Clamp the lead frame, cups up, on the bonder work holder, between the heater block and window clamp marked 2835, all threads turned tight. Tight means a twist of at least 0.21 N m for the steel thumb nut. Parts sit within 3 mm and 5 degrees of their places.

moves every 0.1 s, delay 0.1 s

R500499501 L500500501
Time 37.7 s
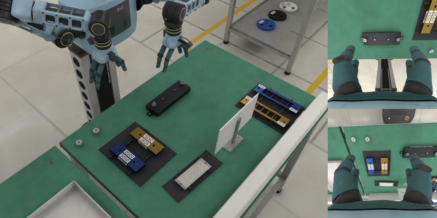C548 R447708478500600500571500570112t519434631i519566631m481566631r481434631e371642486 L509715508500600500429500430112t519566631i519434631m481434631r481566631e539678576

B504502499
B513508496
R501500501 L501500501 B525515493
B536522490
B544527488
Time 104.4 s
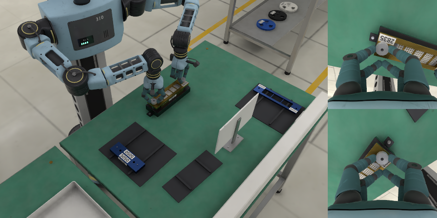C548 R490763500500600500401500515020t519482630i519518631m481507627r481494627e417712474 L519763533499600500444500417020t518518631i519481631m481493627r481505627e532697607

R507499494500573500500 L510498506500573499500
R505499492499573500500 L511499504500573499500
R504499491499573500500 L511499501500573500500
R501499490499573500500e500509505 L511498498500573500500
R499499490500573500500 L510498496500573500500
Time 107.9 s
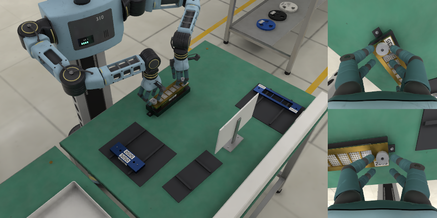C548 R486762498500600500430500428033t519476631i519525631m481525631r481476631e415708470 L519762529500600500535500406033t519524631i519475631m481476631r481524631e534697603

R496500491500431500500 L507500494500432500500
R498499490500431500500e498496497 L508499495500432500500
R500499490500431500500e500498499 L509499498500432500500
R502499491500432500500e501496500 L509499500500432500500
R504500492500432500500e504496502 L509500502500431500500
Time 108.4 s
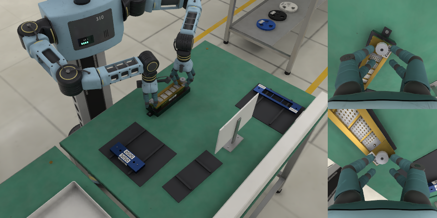C548 R485762494500600500526500403033t519476631i519525631m481525631r481476631e413705468 L522762526499600500598500481033t519524631i519475631m481476631r481524631e534698601

R506500493500432500500 L508500503500431500500
R507500494500431500500 L508500505500431500500
R507499496500437500500 L506500506500438500500
R506500498500449500500 L504500506500449500500
R504500499500465500500t500510500i500489500m500489500r500510500 L502500505500465500500t500494500i500511500m500506500r500495500
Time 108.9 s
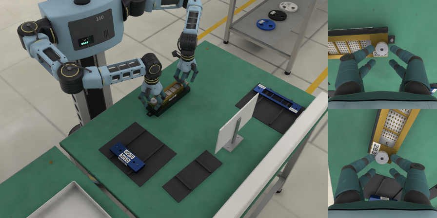C548 R488762491500600500596500470033t519476631i519525631m481525631r481476631e414703469 L527762528500600500568501574033t519524631i519475631m481476631r481524631e534698603

Rt500503499i500495499m500496499r500505499
R500500500500493499500t500503500i500496500m500497500r500504500 Lt500494500i500506500m500506500r500495500
Rt499500500m500495500r500505500 Lt500494500i500499499m500506500r500495500
Rt500499500i500499500m500496500 Lt500499500r500495500
Rm500496500 Lt500497499i500506498m500503499r500498499
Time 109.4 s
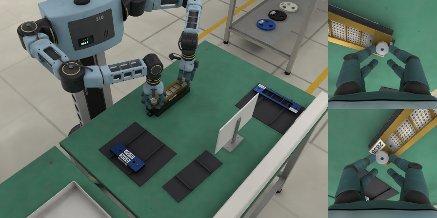C548 R489763491500600500600500501024t519480631i519520631m481519631r481482631e415703470 L527762529500600500542501591023t519519632i519480632m481483631r481519631e533698605

Rt500504499i500495499m500497499r500503499 Lt500494497i500514496m500507497r500493497
R498499500t500509498i500488496m500492497r500508496 Lt500490496i500520494m500513494r500488495
Rt500512496i500483493m500486494r500514493 Lt500488496i500521493m500513494r500487495
Rr500512495 Lt500488496
R498499501500506500500t500511497i500482494 L498499500500506499500i500519493m500505498r500495498
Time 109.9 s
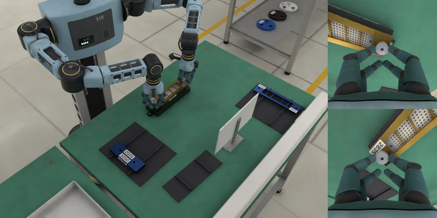C548 R489763491500600500600500501021t519481630i519518631m481507627r481494627e415703469 L527763529500600500542501591020t519518631i519481631m481495627r481507627e533698605

R496499501500518500500 L497499498500518499500
R493499501500535500500 L495499496500535500500e503498493
R491499503500553500500 L493499495500553500500
R490499505500565500500 L491499495500565500500
R490499507500571500500 L489499496500571499500
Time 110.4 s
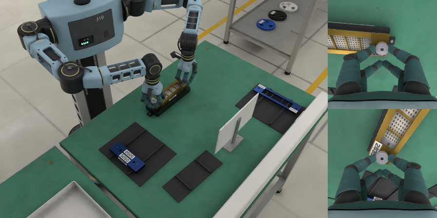C548 R487763491500600500590500457020t518481631i519518631m481507627r481494627e414704468 L526763527500600499578501563020t519517631i519481631m481495627r481507627e534697603

R491499509500573500500 L488499498500573499500
R493499511500573500500 L487499500500573500500
R496499511500573500500e500510503 L488499503501573500500
R498499512500573500500 L489499506501573500500
R500499512500574500500 L490499508500573499500
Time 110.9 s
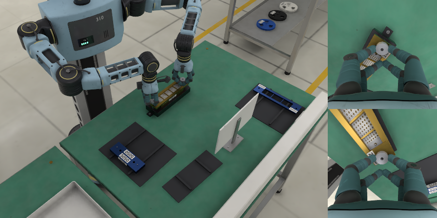C548 R485762494499600500515500401020t518481631i519518631m481507627r481494627e413705468 L522763526499600500596500471020t519517631i519481631m481495627r481507627e534698601

R503499511500574500500 L492499510500573500500
R505499510500574500500 L494499511500573500500
R507499508500573500500 L496499512500573500500
R509499506500573500500 L499499513500573500500
R510499504500573500500 L501499513500573500500
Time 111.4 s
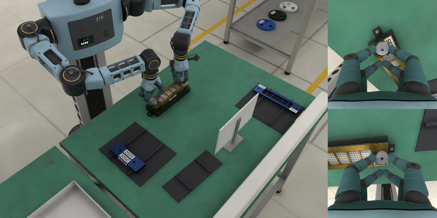C548 R486762499499600501419500442020t518481631i519518631m481507627r481494627e415709471 L519763530499600500518500402020t519518631i519481631m481495627r481507627e533697604

R510499502499573500500e506509511 L504499512500573500500
R510499499499573499500 L506499510500573499500
R509499497499573499500 L508499509500573499500
R508499494500573500500 L509499507500573499500
R507499493500573500500 L511499504500573500500
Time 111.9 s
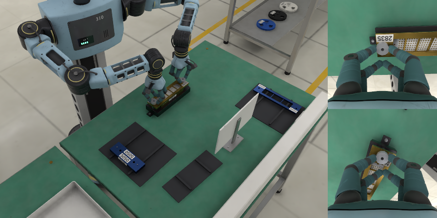C548 R491762499500600500411500546021t518482631i519518632m481507627r481494627e418712475 L520763534500600500420500439020t519518631i519482631m481495627r481507627e532696609

R505499491500573500500 L511499502500573500500
R502499490499573500500 L511498499500573500500
R500499489499573500500 L510499497500573500500
R498499489500574500500e498511503 L509499495500573500500
R495499490500574500500 L508498493499573500500e504499494
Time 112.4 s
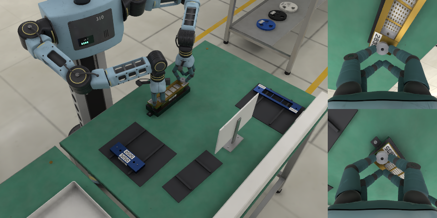C548 R493763495500600500500500600021t518481631i519518632m481507627r481494627e419714477 L525763535500600501410500543020t519518631i519482631m481495627r481507627e531696610

R494499492500562500500t500505498i500491497m500497499r500503499 L505498493499562499500t500494498i500509497m500502499r500498499e504498494
R495499495499542500500t500501500i500501500m500501500r500499500 L503498495500542499500t499500500i500501500m500499500r500499500
R497499498499522500500t500498500i500502500m500502500r500498500 L500499497500522499500t500502500i500498500m500498500r500502500
Rt500496500i500504500m500504500r500496500 Lt500504500i500496500m500496500r500504500
Rt500493500i500506500m500510502r500489502 L499499500t500507499i500493499m500489501r500511501
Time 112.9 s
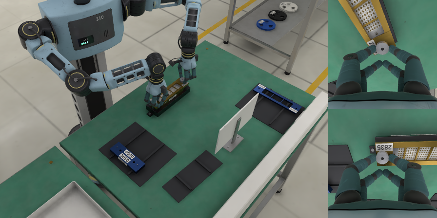C548 R492762492500600500572500569024t518480631i519520632m481508628r481493627e417718478 L528762532500600500468500595024t519520632i519480632m481493627r481508628e532696607

Rt500494500m500512503r500487503 Lm500486502r500512502
Rt500499500i500502500m500511503r500488503 Lt500502500i500498500m500488503r500511503
Rm500508502r500491502 L498499501500500500500t500499500m500492502r500507502
R499499501500487500500i500499499 L498499502500488500500i500501500m500495502r500505502
R501498504501466500500m500503500 L496499505500466501500r500503501
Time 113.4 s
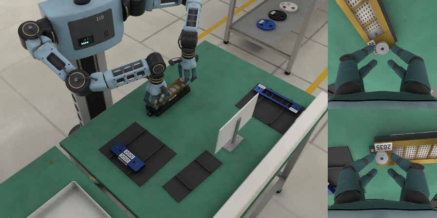C548 R492762492500600500573500568034t518475631i519525632m481522631r481478631e418718478 L528762532500600500470500595034t519525631i519475631m481478630r481522630e532696608

R502498507501446500500m500502500r500498500 L494499507500446501500
R502498509501436500500 L491498508500435500500m500499500
R500499511500432500500 L490499507500432500500m500499500
R498499511500431500500 L489499505500432500500
R496499511500431500500 L489499502500432500500
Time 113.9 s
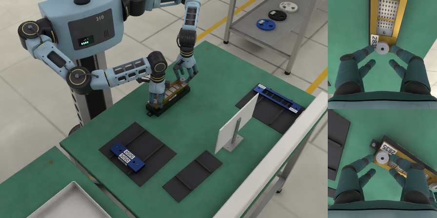C548 R493762495500600500510500599032t518475631i519524631m481524631r481476631e419715477 L525762535500600500414500552033t519525631i519475631m481476631r481524631e531696610

R495499509500432500500 L488499500500432500500
R493499508500432500500e498497497 L488500498500431500500
R491499507501431500500 L489499497500431500500
R489499506501431500500 L490499495500431500500
R489499504500431500500 L491499493500432500500
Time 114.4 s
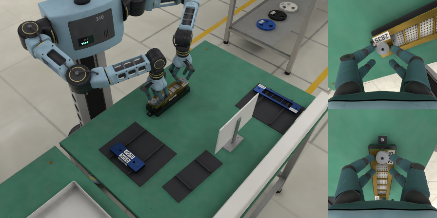C548 R491762499499600500414499551032t518475631i519524631m481524631r481476631e418712475 L521762534500600500417500445033t519525631i519475631m481476631r481524631e532696609

R488500502500432500500 L493499492500432500500
R488499499500432500500 L495499490500431500500e505501487
R488500497500432500500 L498499490500431500500e505500488
R490499495500431500500 L499499489500431500500
R491500493500431500500 L501500491500432500500
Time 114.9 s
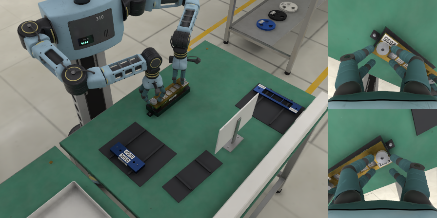C548 R487762499500600500408499462032t518475631i519524631m481524631r481476631e416709472 L519762531500600500494500400033t519525631i519475631m481476631r481524631e533697605

R493499492500431500500 L503499491500432500500
R494499491500432500500 L505499492500432500500
R496499490500432500500 L507499493500431500500
R498499490500432500500 L508500496500431500500
R500499490500431500500 L509499498500431500500
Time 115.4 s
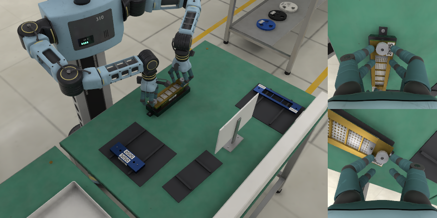C548 R484762496500600499485499401032t518475631i519524631m481524631r481476631e413706468 L521762527500600500582500443033t519525631i519475631m481476631r481524631e534698602

R502499491500431501500e500497500 L509499500500432500500
R504499491500431500500 L509499502500432500500
R506500493500431500500 L509500503500431500500
R508500495500431500500 L508500505500431500500
R508500497500438500500 L506500506500438500500e499497504
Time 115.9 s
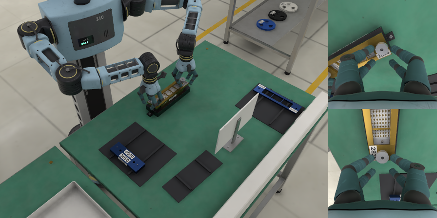C548 R486762491500600500583500445032t518475631i519524631m481524631r481476631e414703468 L526762527500600500586500551033t519525631i519475631m481476631r481524631e534698603

R506501498500449500500 L504500506500449500500e499496504
R504500499500465500500t500506500i500490500m500490500r500510500 L502500505500465500500t500489500i500511500m500510500r500495500
hold
R500499500500493499500t500506500i500495500m500495500r500505500 L499500502500493500500t500495500i500505500m500505500r500495500
Rt500501500m500498500r500502500 Lt500500499i500500499m500504500r500495500
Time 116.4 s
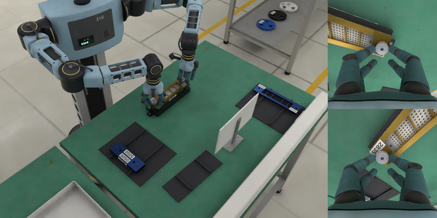C548 R489762491500600500600500501024t518480631i519519631m481518631r481482631e415702469 L527763529500600500543500590022t519518632i519480632m481482631r481521631e533697604

Rt500505498i500492497m500495498r500505498 Lr500495500
Rt500509497i500485495m500489496r500511496 Lt500496499i500507498m500503499r500497499
Rt500511496i500481493m500485494r500514494 Lt500492498i500514496m500509497r500492497
Ri500482493m500489495 L498499500t500488497i500519494m500514494r500487495
R497499501500507500500t500512496i500482493m500493497r500507497 L498499499500507500500t500488496i500520493m500513494r500488495
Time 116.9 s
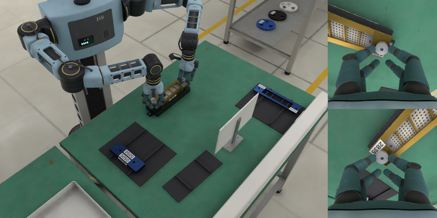C548 R489762491501600500600499502021t518481631i519518631m481507628r481492628e415702469 L527763529500600500542500591022t519518631i519480631m481487630r481514630e533697605

R495499501500518500500 L497499498500518500500
R493499501500535500500 L495499496500535500500m500505498
R491499503500552500500 L493499494500552499500
R489499505500564500500 L491499494500564499500
R489499507500570500500 L489499496500570499500
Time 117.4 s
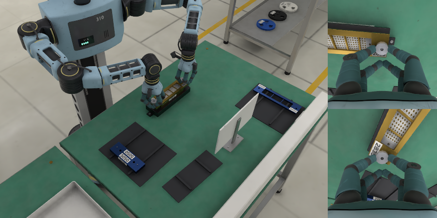C548 R487762491500600500594500467020t518481631i519518631m481506627r481494627e414703468 L526763527500600500571500571020t519517631i519481631m481495627r481507628e534697603

R491499509500572500500 L488499498500572500500
R493499510500572500500e500509502 L487499500500572500500
R495499511500572500500 L487499503500572500500
R498499511500572500500 L488499505500572500500
R500499511500573500500 L490499508500572500500
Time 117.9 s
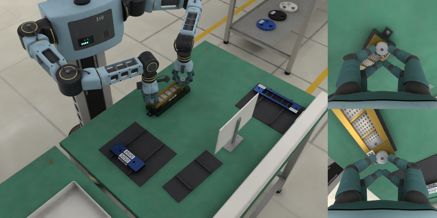C548 R484762494500600499518499402020t518481631i519518631m481506627r481494627e413706468 L522763526500600500596500473020t519517631i519481631m481495627r481507628e534698601

R502499511500573500500 L491499510500571500500
R504499510500573500500 L493499511500571499500
R507499508500572500500 L495499512500572499500
R508499506500572499500e507509510 L498499512500572500500
R509499504500572499500e508510511 L501499512500572500500
